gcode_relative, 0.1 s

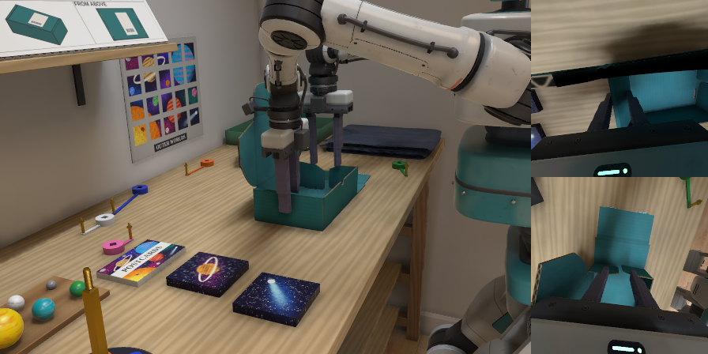R 449 -127 879, -3 1 -100, -100 3 3, 50. L 452 95 847, 0 -6 -100, -2 -100 6, 33. Base. Camera 65 983 1216, 42 -85 -31, -90 -43 -4

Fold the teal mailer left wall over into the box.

T2 G91 G1 X0.0 Y0.3 Z-7.5 A0.6 B-0.2 C-0.1 S29.5
